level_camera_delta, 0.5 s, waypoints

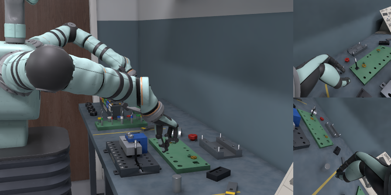R 54 346 964, 0 100 0, 86 0 51, 0, tips 12 32 105, 16 41 105, 6 37 60. L -12 325 1533, 6 89 -45, -99 0 -14, 10, tips 13 -23 104, 13 -55 106, 5 -37 63. Base. Camera 500, 0 20 98, 100 1 0

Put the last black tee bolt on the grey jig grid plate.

R500500499500500500500t500503499i500501500m500500501 L601590444500485499501t500500500i500500500m500500499 B500500500
